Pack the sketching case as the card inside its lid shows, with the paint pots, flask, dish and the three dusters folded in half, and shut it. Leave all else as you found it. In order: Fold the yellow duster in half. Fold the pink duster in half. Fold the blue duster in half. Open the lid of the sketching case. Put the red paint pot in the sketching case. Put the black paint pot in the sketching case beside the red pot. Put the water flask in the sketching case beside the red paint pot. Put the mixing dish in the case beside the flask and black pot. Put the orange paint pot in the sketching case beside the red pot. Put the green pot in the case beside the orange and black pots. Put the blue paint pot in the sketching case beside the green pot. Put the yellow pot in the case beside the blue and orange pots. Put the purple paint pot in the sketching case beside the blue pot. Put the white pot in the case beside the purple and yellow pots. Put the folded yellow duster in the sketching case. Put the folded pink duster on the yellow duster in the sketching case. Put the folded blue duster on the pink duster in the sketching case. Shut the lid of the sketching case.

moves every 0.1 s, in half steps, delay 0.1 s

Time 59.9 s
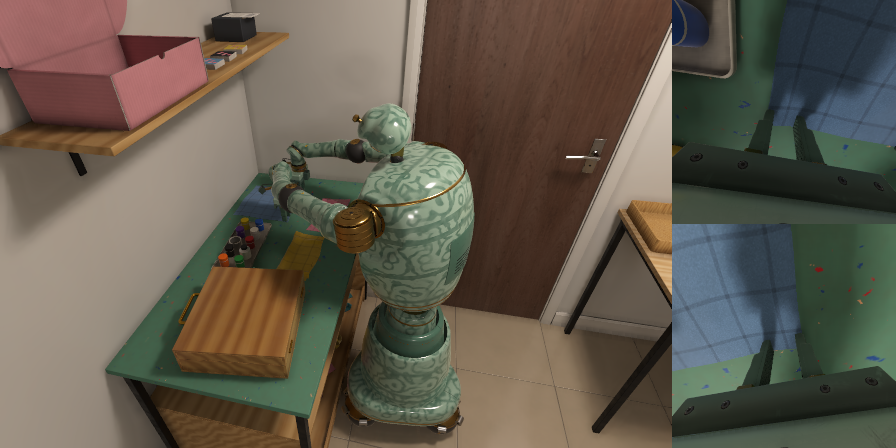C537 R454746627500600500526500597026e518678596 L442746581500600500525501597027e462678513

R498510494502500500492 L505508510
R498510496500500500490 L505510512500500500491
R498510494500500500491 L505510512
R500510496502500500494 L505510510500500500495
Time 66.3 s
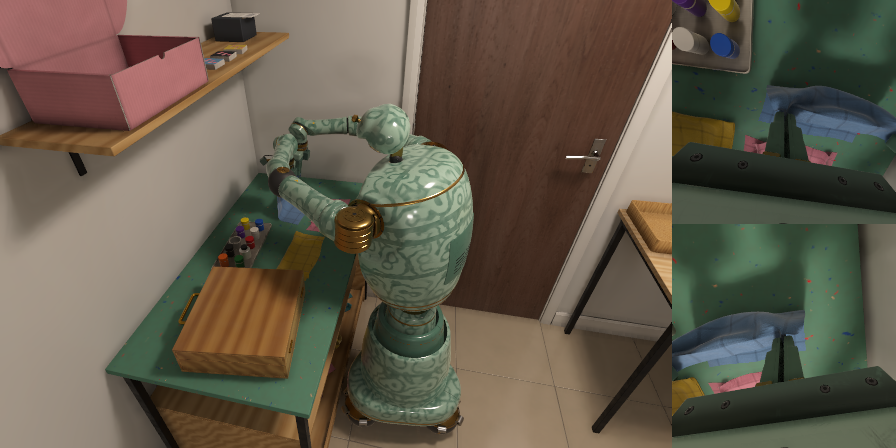C537 R453719624486599504527500596003e533660613 L442719584486599503527500596003e456660510

R474538506503500508500 L472540508503500508500
R474538508503500508500 L474540508503500508500
R480530507 L480530505
R486520503502500504500 L486520503502500504500
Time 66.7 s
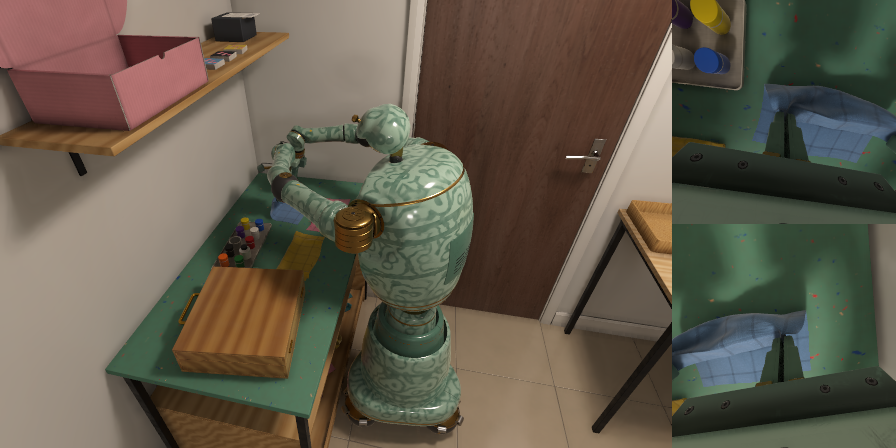C537 R447727626482598505527500596003e529666609 L436727586481598505527500596003e458666511

hold
R498500500 L498502500500500502500
R500498500500500502500 L500498500
hold
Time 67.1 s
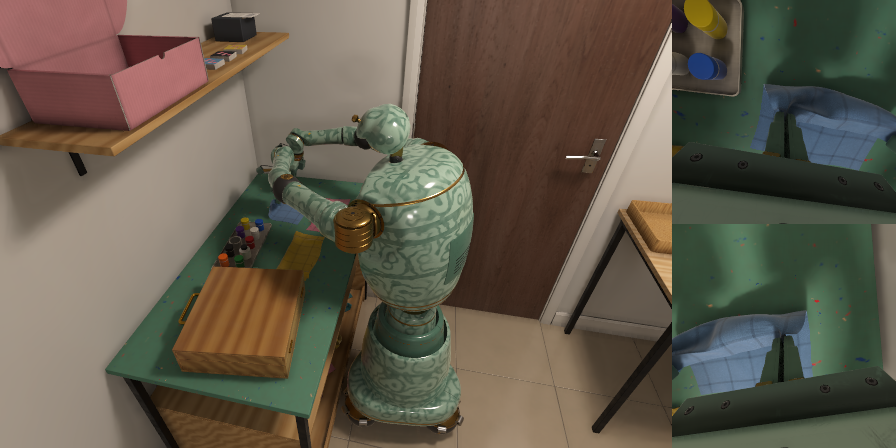C537 R446729626480598506527500596003e527668608 L435729586480598506527500596003e459668512

R502498500
hold
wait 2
R502498502
hold
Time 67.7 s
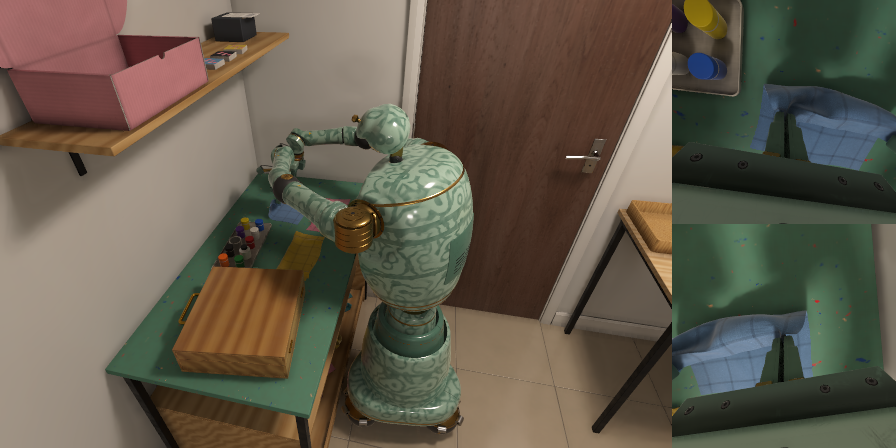C537 R446729626480598506527500596003e528668608 L435729586480598506527500596003e459668512

hold
hold
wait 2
R510500495500500496500 L510500497500500496500
R521500490497500492500 L522500494497500492500
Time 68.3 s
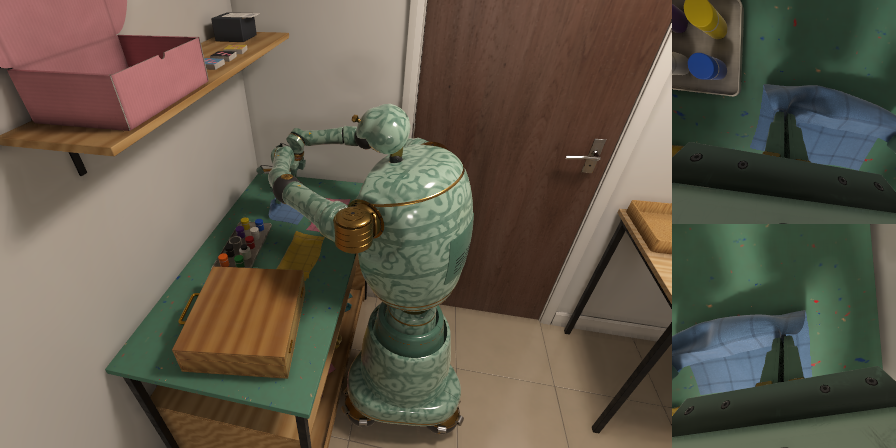C537 R446729626480598506527500596003e528668608 L435729586480598506527500596003e459668512

R531502488497498490500 L531502490497500490500
R537504485497498486500 L539504489497500486500
R537506485495500484500 L539506487495500486500
R539510485495500484500 L541508487495500484500
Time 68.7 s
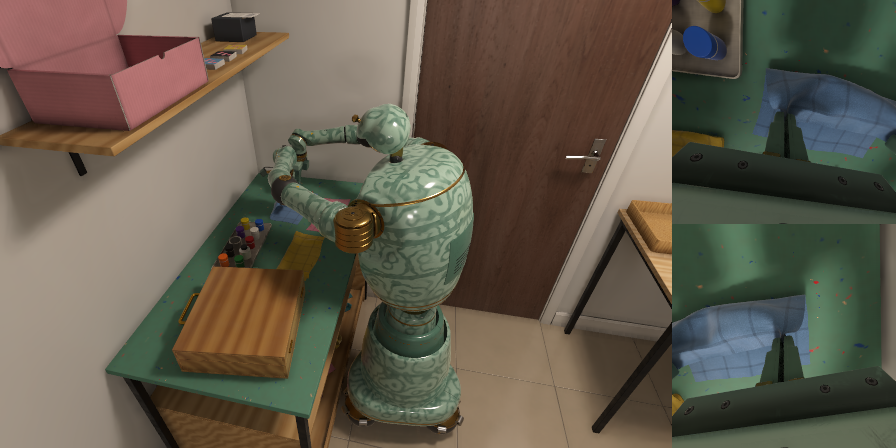C537 R453730624489599504526499597003e530667611 L442730584489599503527500596003e458668511

R539514485495500484500 L539514489495500484500
R537516487495500484500 L537518489495500482500
R535520489495500482500 L535520489495500482500
R533522490495500482500 L531522490497500482500
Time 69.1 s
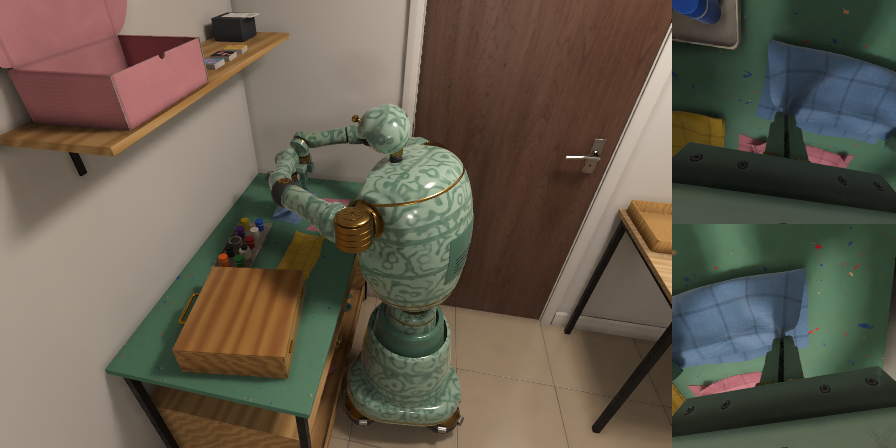C537 R461734621500600500526500597003e532667612 L450734582501600500527500596003e457671511

R531526490495500484500 L531526490497500484500
R529528490497500486500 L529526490495500486500
R522522492497500490500 L524522492497500490500
R516514495498500494500 L516516495500500494500
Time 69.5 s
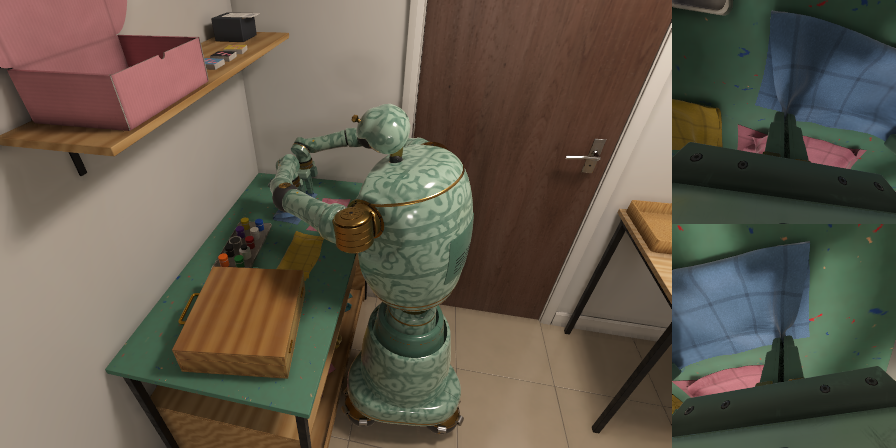C537 R467740619511599497526500597003e531669611 L457740580512599497527500596003e458675511

R508506497500500496500
hold
hold
hold
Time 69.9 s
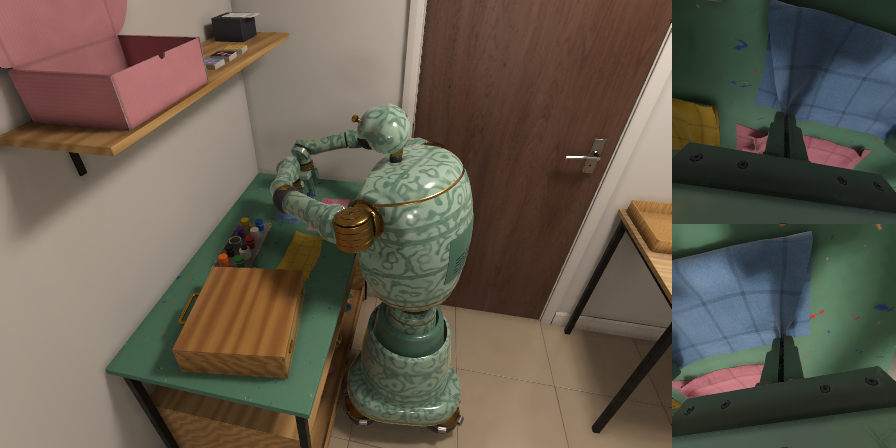C537 R468741619514599496526500597003e531670611 L458741580513599497527500596003e458676510

R502506498503500508500 L498506500501498508500
R502512498505500516500 L496512500503498516500
R502514496505500520500 L498514504503500518500e498492498
R495512492503500518500 L497512508505500516500
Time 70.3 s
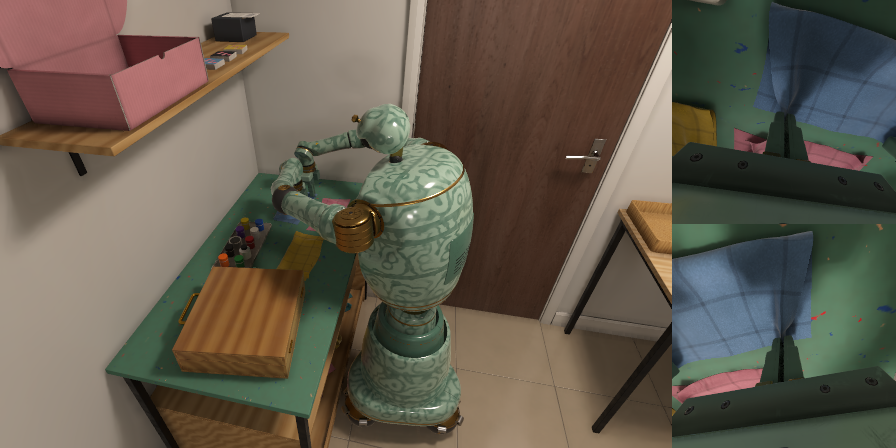C537 R469743619507600499526499597003e534671614 L457743580506600498526500597003e458676510

R495512490 L499510510503500510500
R497510490500500504500 L501508510
R497506492 L500508506
R500504498
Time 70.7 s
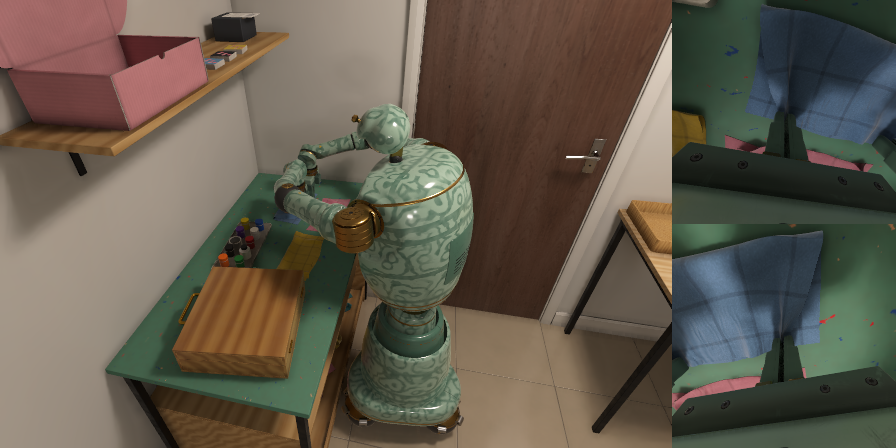C537 R467745617500600500526500596003e538673616 L457745582500600499526501597003e459676511

L502502500
hold
hold
hold
R502502500500500500508 L500498498500500500508
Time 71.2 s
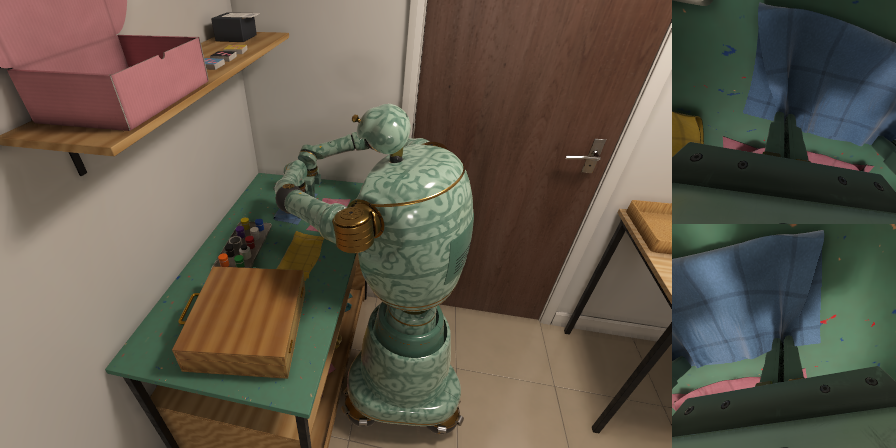C537 R467746617500600500526500596003e538674616 L457746582500600499526501597003e460677512

R502500504 L498498494
R505500510500500500511 L497500488502500500515
R505500514 L497500486
R505500514500500500511 L497498486500500500511
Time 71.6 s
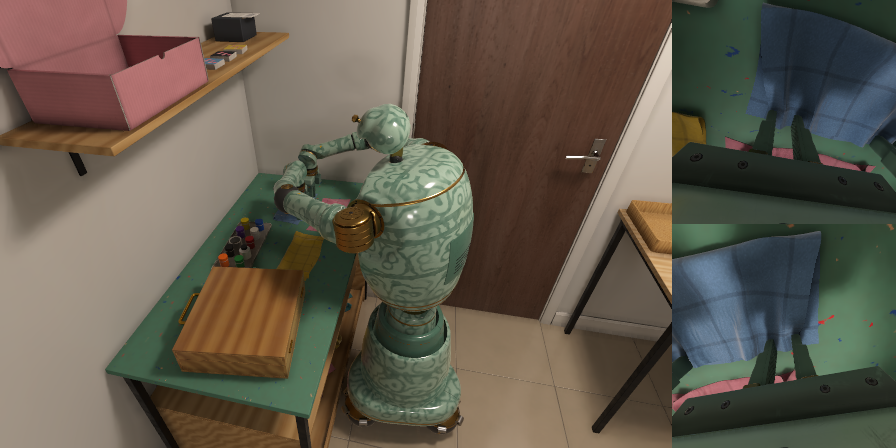C537 R468746618500600500526500596022e539673616 L457746581500600500526500597021e458677510

R505500514 L495500486
R505500514500500500509 L497500486500500500509
R505500512 L497500486
R505500510502500500497 L497500488
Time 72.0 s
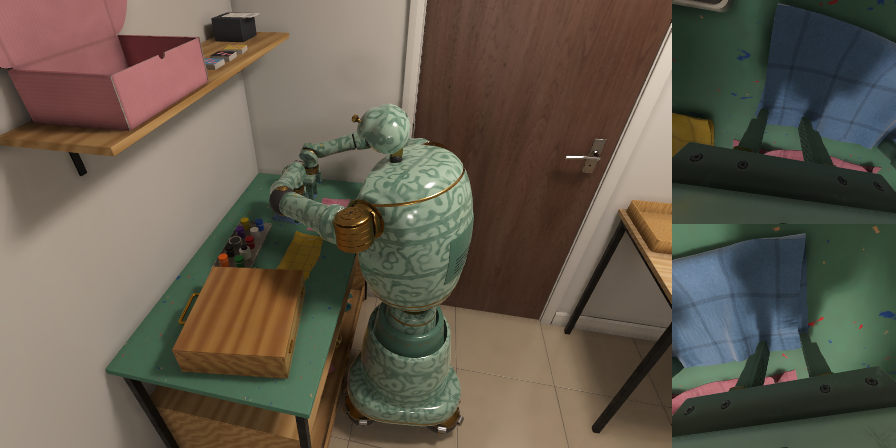C537 R469746621500600500526501596042e539673617 L456746578500600500526500597041e455676507

L497500492
hold
R500500502
hold
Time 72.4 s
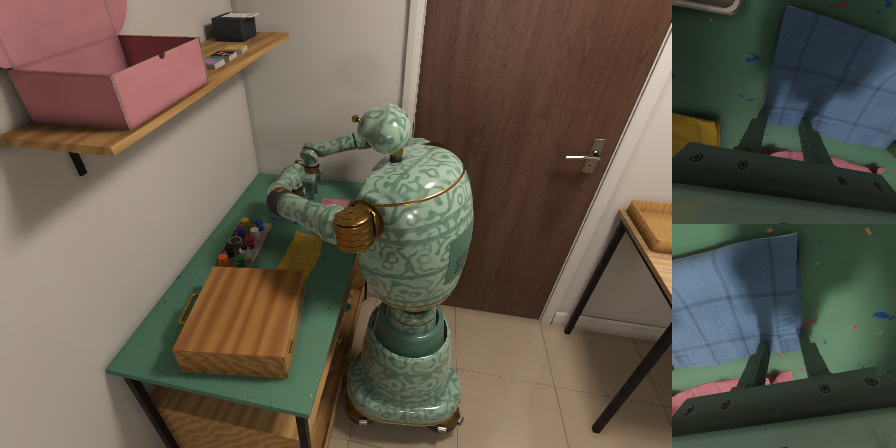C537 R469746622500600500526500596039e540673617 L455746577500600500526500597041e454676506

hold
hold
R500486500500500500503 L502484500
R500470500 L502466500
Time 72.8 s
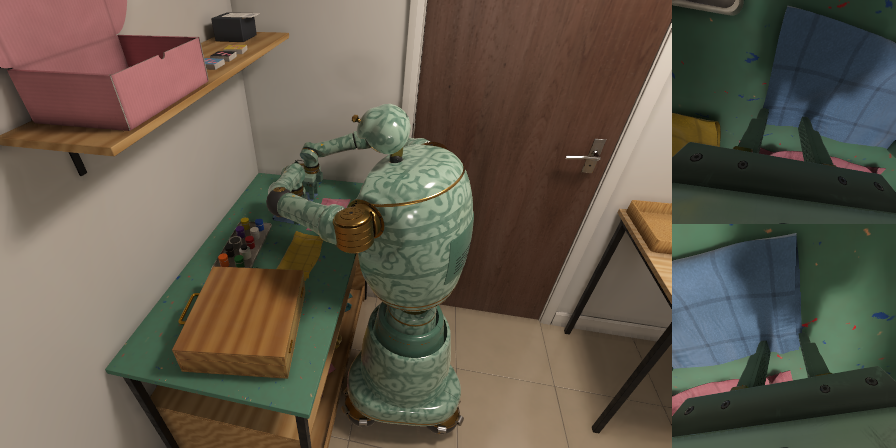C537 R469745622500600500526500596039e540673617 L455746577500600500526500597041e454676506

R502450496 L502448498
R503440492 L507436491
R501438490 L511434485
R503442484 L513442479
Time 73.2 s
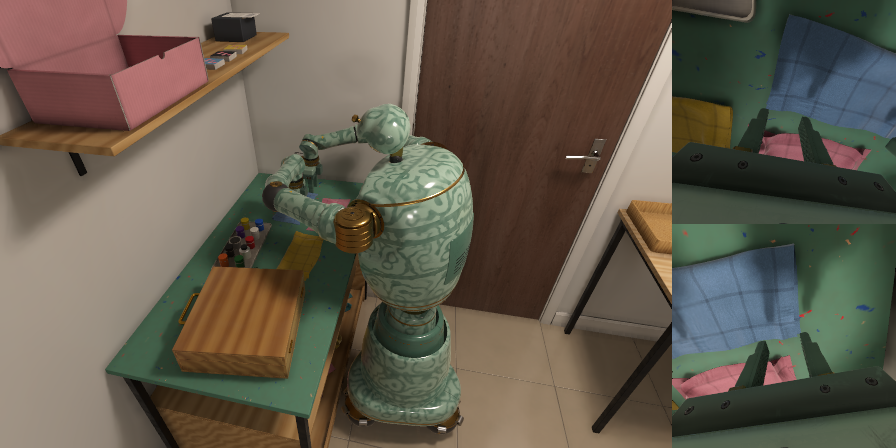C537 R469735622499600500526500597042e541668618 L456734576500600500526500597041e451670504

R504444478 L518446475
R506446475 L522446470
R506446472 L524444466
R506446470 L524446466
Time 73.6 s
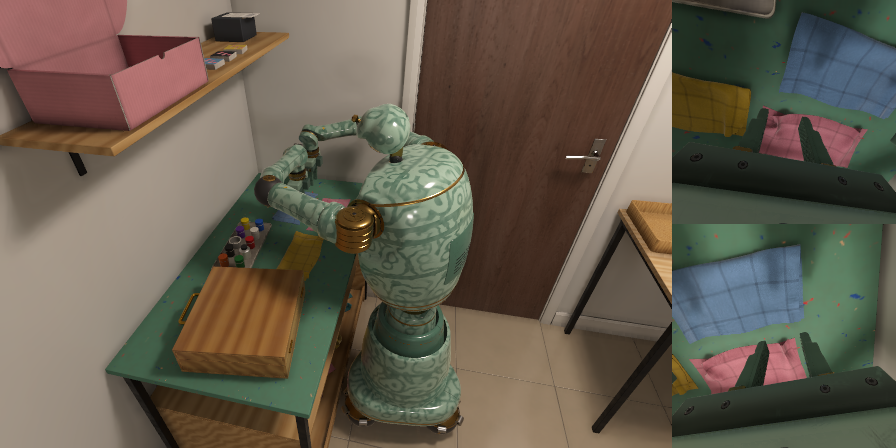C537 R470723617499600500526500597042e543661619 L460723570500600501526499597041e447661500

R506444470 L524444466498500500500
R506446472 L522446466
R506456477 L518458473
R505470484 L513470481
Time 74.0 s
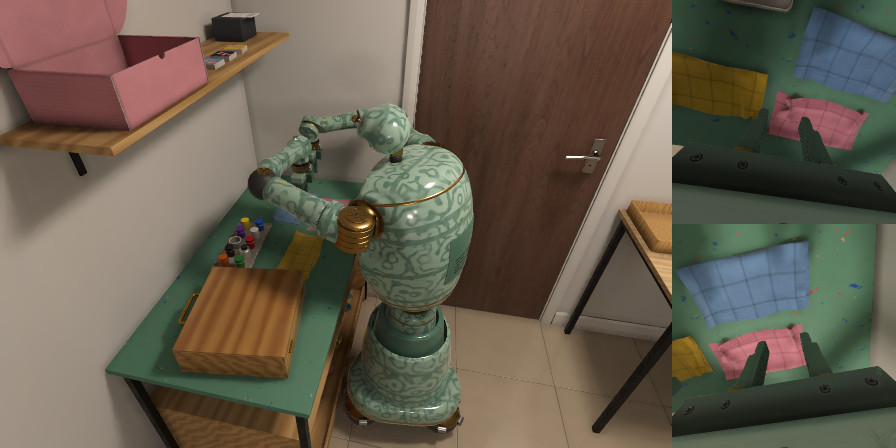C537 R472711611499600501526500597042e544654619 L465711563499600500526500597041e445652494

R501486492 L507484491
hold
hold
hold
hold
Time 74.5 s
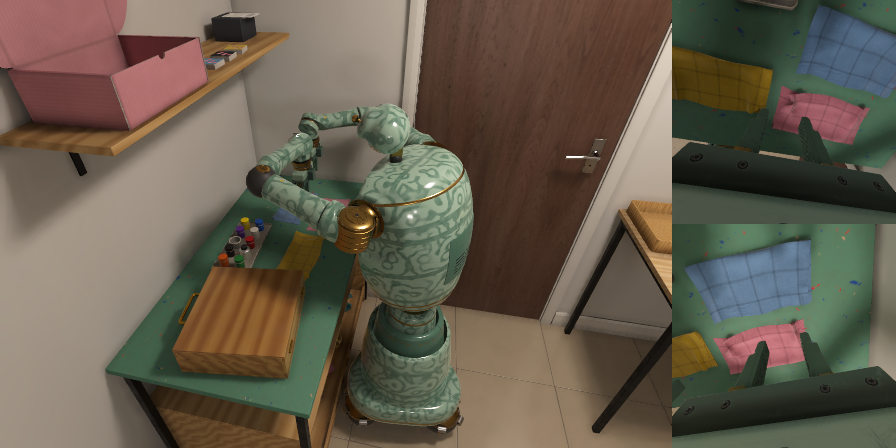C537 R472709609500600500526500597042e544652619 L466708562500600500526500597041e444649493

R502500500500502500500
R500500498
R500500498
hold
hold
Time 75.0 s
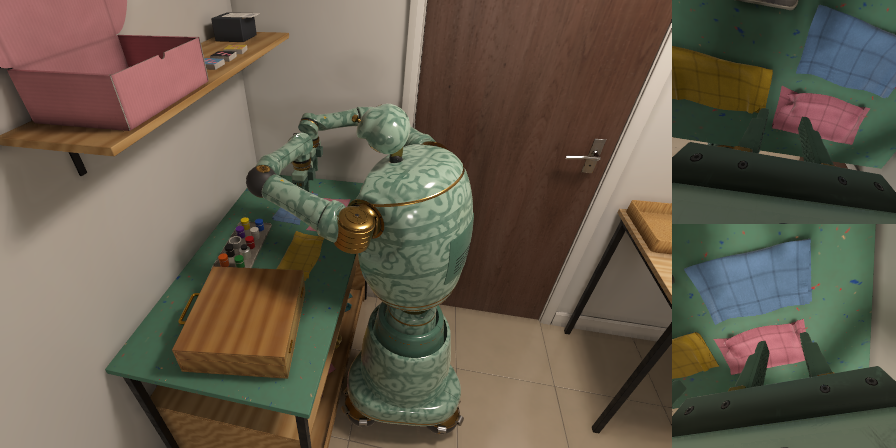C537 R472709609500600500527500596042e544652619 L466708562500600500526500597041e444649493

B500500501
B500500506
B499500513
B499500519
B499500526
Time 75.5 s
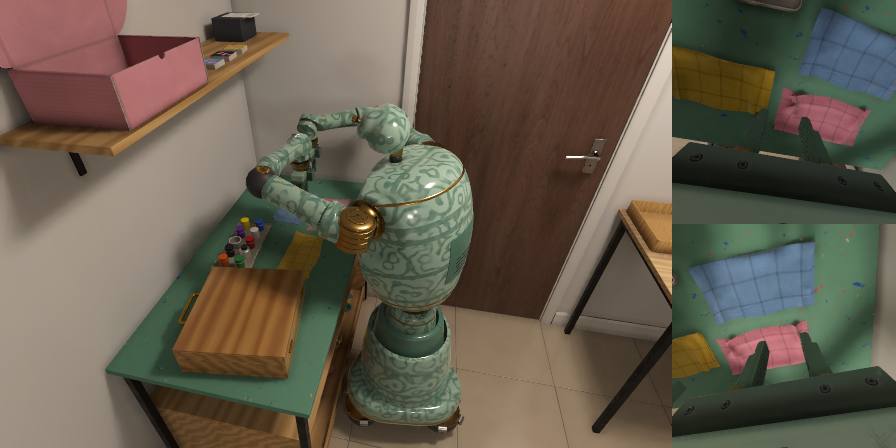C537 R470709607500600500525500597042e541652618 L465709560500600500524500597041e444649490

B499500533
B498500540
B498500546
B497500552
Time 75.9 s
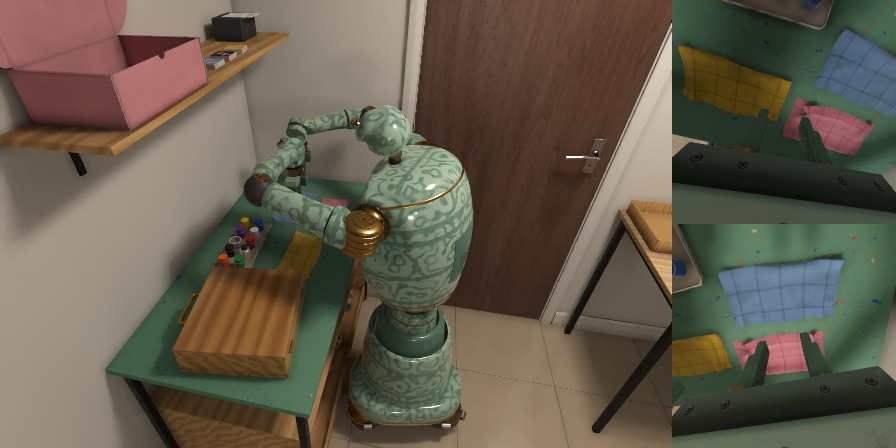C537 R459709597500600500515500599042e529652615 L459709549500600500514500599041e445649478

B497500557
B497500562
B497500566
B497499570
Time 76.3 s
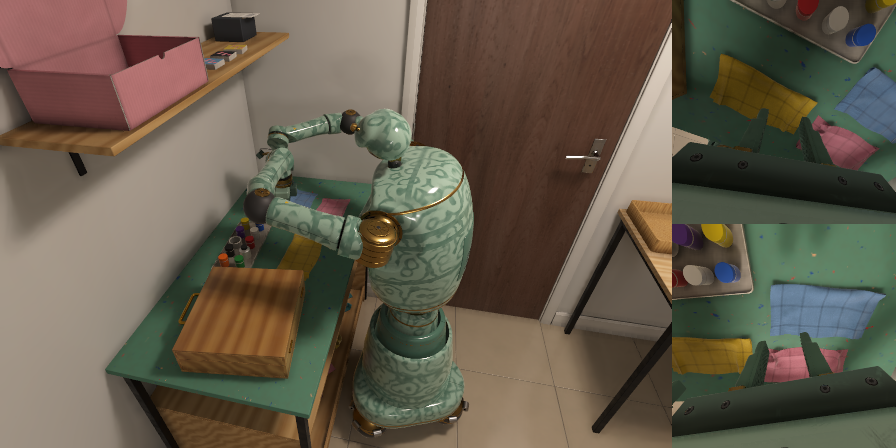C537 R443709577500600500498500600042e509652607 L451708530500600500497500600041e449649457

B497499574
B496500577
B496500579
B496500581
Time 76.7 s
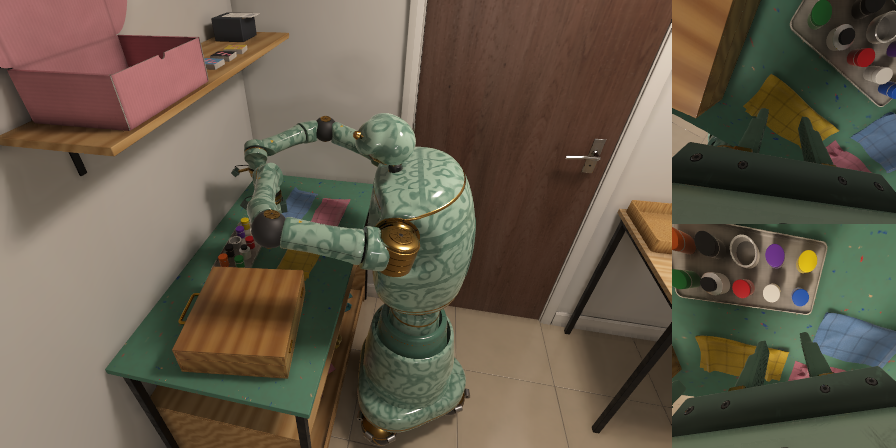C537 R427709547500600500476500597042e485652590 L445709503500600500475500597041e460649432

B496500584
B496500585
B496499584
B496499584
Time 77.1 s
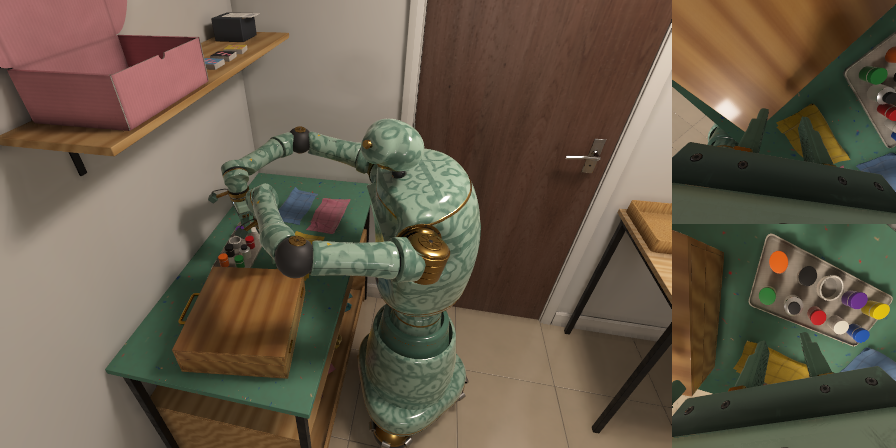C537 R418709509500600500453500588042e464652566 L447709471500600500452500588041e479649406

B496500583
B496500582
B496500580
B497500577
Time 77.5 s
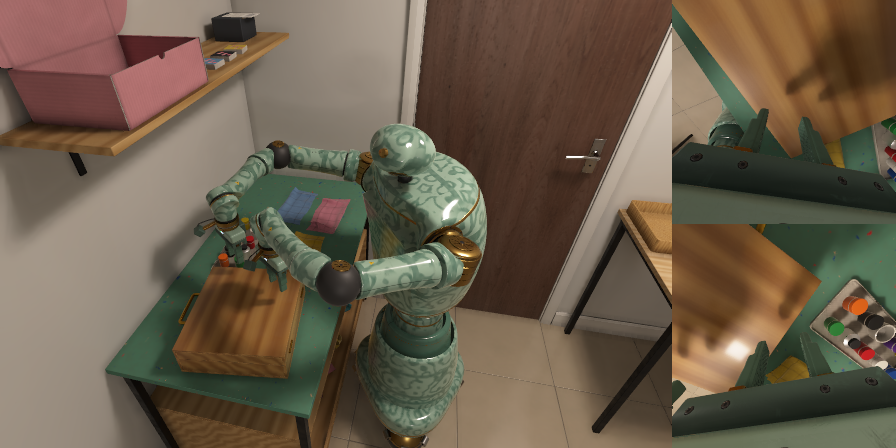C537 R419709471500600500432500573042e449652538 L456709441500600500431500573041e504649387

B497499573
B496499571
B497500567
B497500562
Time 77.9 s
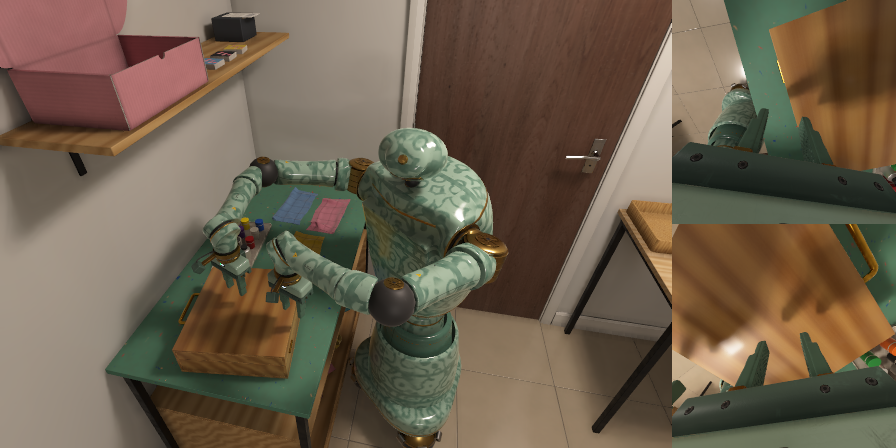C537 R427709438500600500417500556042e442652510 L470709418500600500417500555041e529649375

B497500557
B498500551
R500498502 B498500545
B498500540
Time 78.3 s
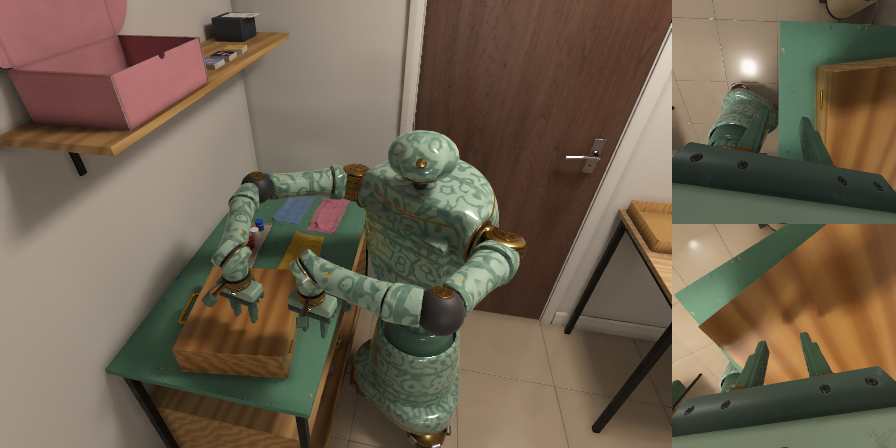C537 R439709415500600500409500541042e441652487 L485708402500600500408500540041e550649370

B499500533
B499500527
B499500520
B499500512
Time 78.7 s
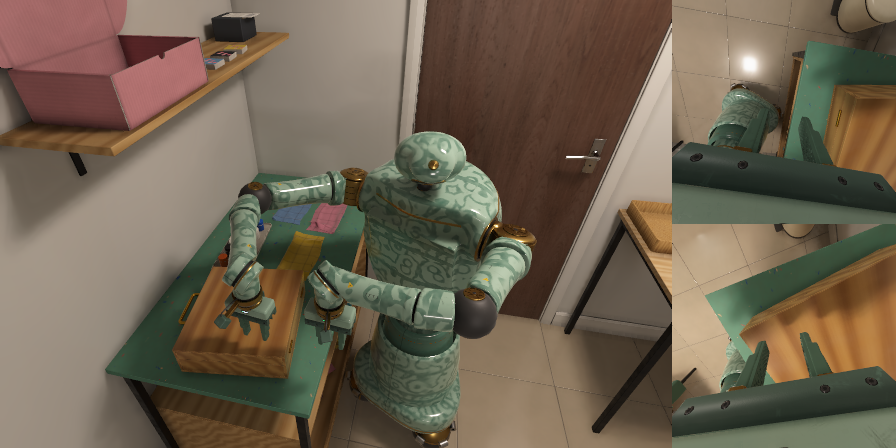C537 R448709401500600500405500531042e442652474 L495708393500600500405500530041e563649368

B500500505
hold
hold
hold
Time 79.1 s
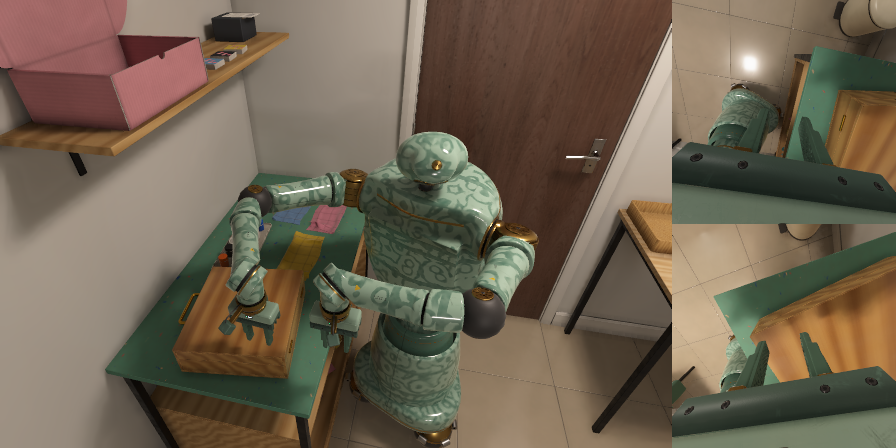C537 R450709399500600500404500529042e442652471 L498708392500600500404500528041e566649368

hold
R489500509500498500500 L520498497
R475502518500498500496 L541500489
R464502527500496500500 L563498482
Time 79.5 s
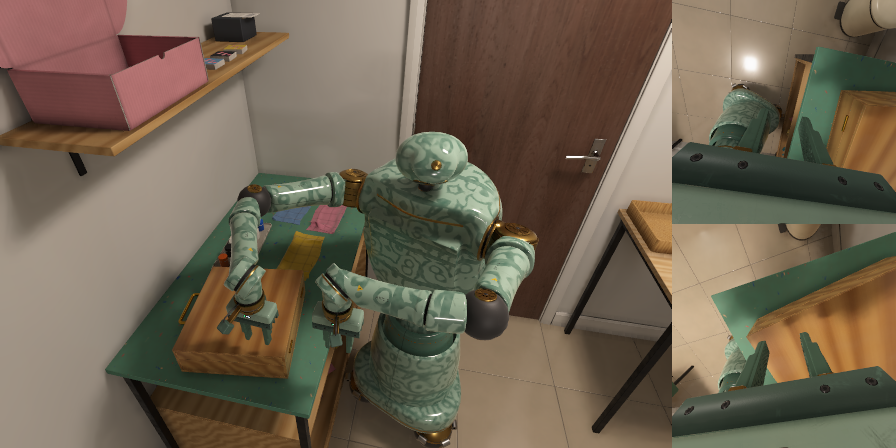C537 R448709400500600500404500528042e442652472 L500708391500600500404500528041e567649367

R454504533500494500496 L577498479
R450504536500494500500 L583498478
R448506536500494500500 L585500478
R448504536500494500500 L583500476
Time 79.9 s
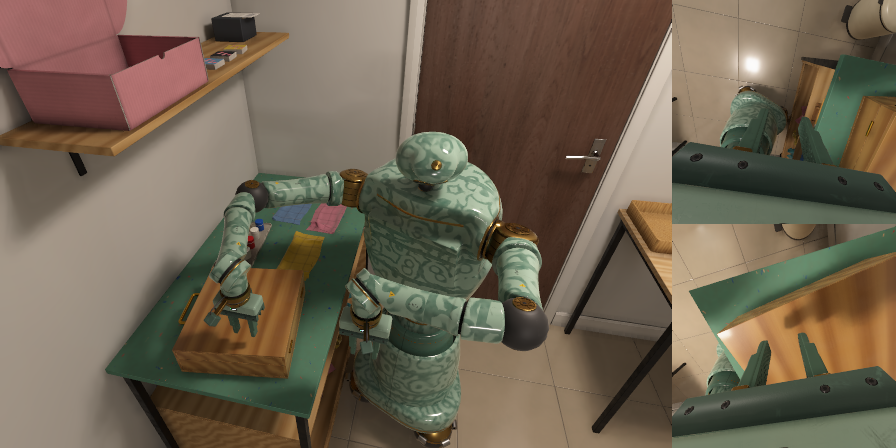C537 R438710406500600500403500524037e439653478 L516708386499600500404500528041e582648361

R448504536500496500496 L583498476
R450504536500496500500 L583498478
R448506536500494500500 L585500476e586510490
R450504536500494500500 L583500476e586516494
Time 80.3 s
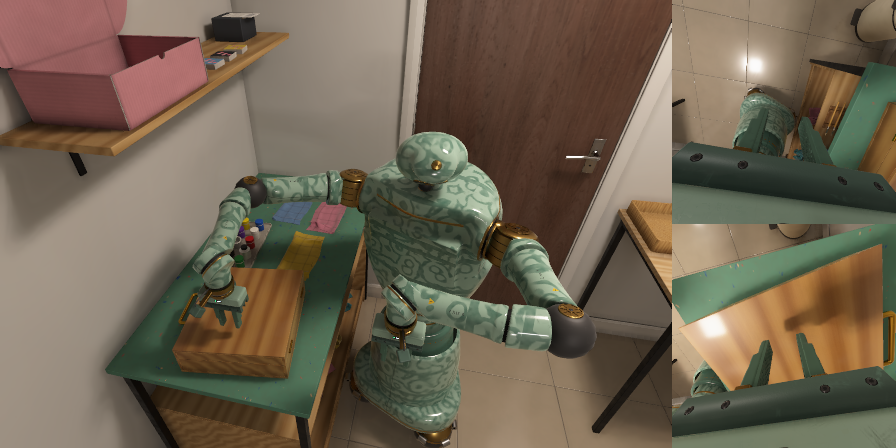C537 R427711414500600500402500521033e436653485 L534708381499600500404499528041e600648356

R450504536500494500497 L583500476
R448504536500494500500 L585498478
R448504536502494502500 L585498478498500498500
R450504536502494502500 L585500476
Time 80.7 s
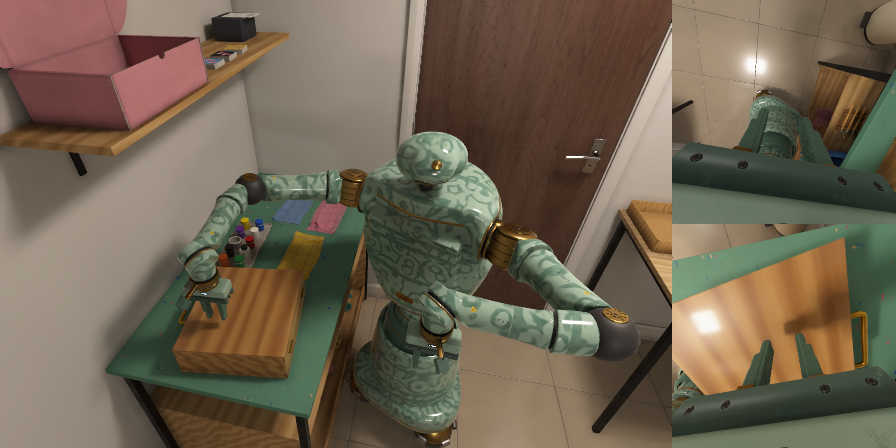C537 R415713421500600500401501516030e435654491 L552708376499600500404499528041e620651357

R450504534500496500496 L583500476
R448506536500496500500 L585498476
R450506536500494500500 L583498476
R448504536500494500500 L585500476
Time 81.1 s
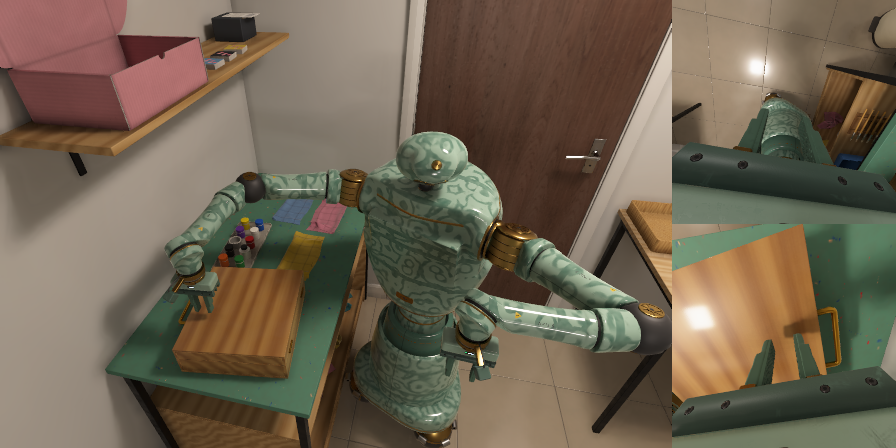C537 R404714429500600500401500512026e434655494 L570708371499600500404499528041e640654362

R448504536500494502496 L585500476
R450504536500494502500 L583500476
R452504533500496500500 L581498476
R460504527500496500500 L565498481
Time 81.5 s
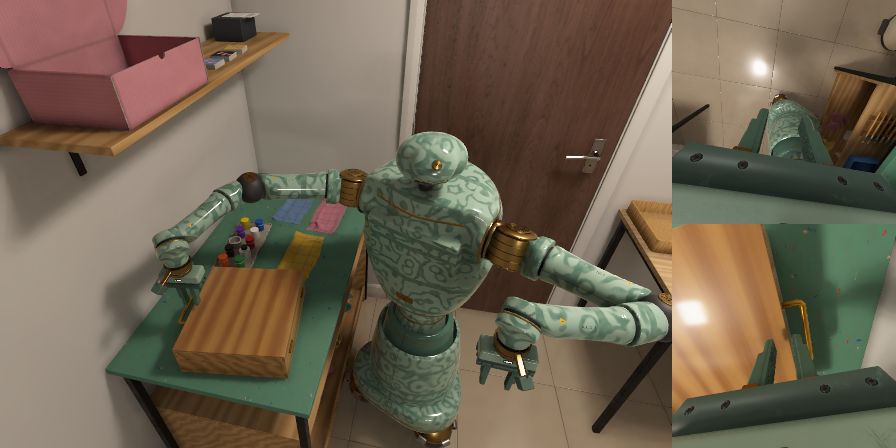C537 R393715436500600500400500508022e434656496 L588708366499600500404499528041e658660373

R473502518 L545500487
R487500509 L524500492
hold
hold
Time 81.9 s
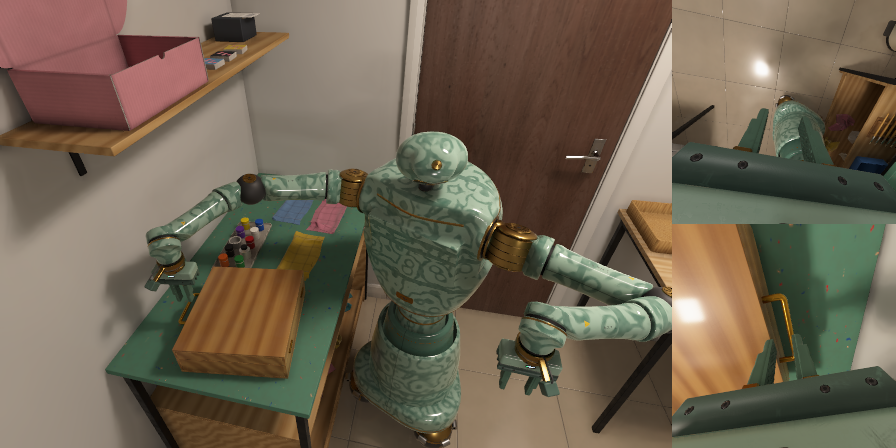C537 R388716439500600500400500506022e434657495 L596708364500600500404500528041e666663381

hold
R500498502
R500500502
R498506502
R496512504500500500497
R494518506
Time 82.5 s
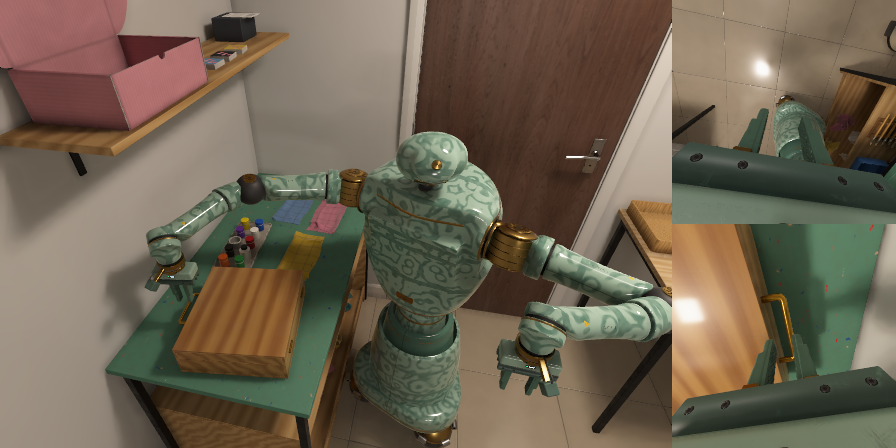C537 R387717440500600500400500506022e434657495 L596708364500600500404500528041e666663380

R495524508
R494526506
R494526504
R498526502
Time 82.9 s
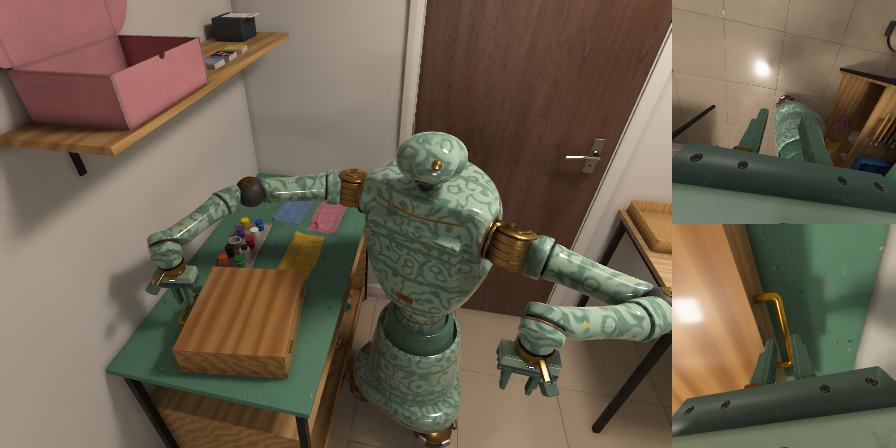C537 R386721441500600500400500506019e434660495 L596708364500600500404500528041e666663380

R500526502
R500528502
R500526502
R500522500
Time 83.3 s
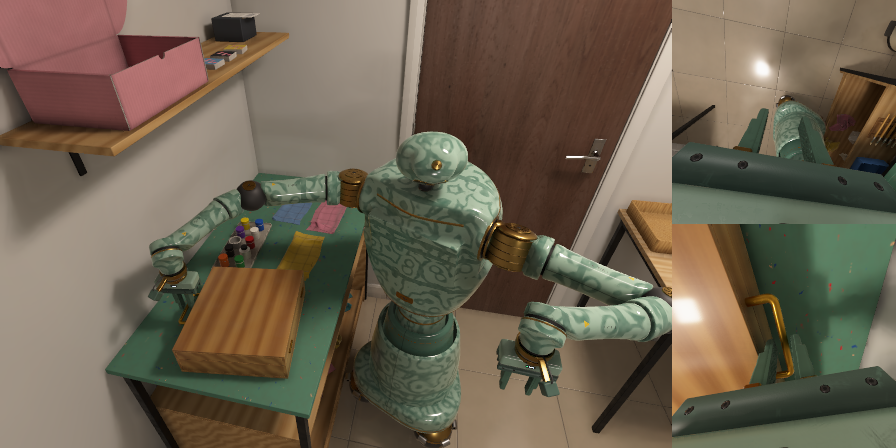C537 R386728441500600500400500506019e434663494 L596708364500600500404500528041e666663380

R500514500
hold
hold
hold
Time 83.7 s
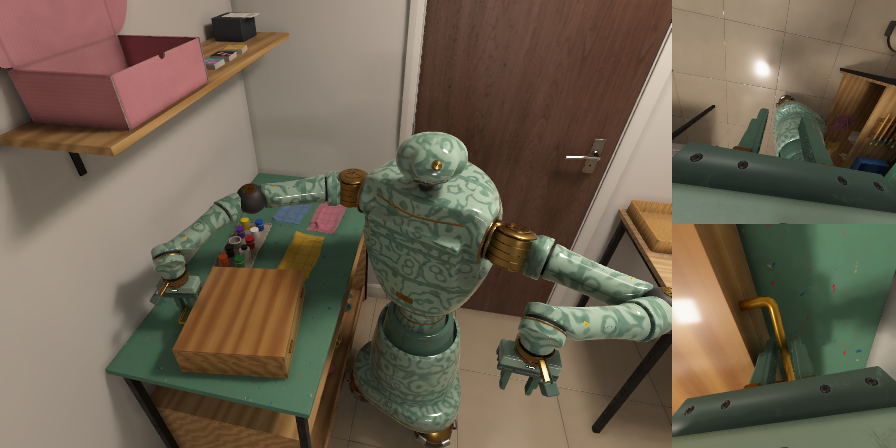C537 R386731441500600500400500506019e434664494 L596708364500600500404500528041e666663380

hold
hold
R502500500
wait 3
R500498500500500500480
hold
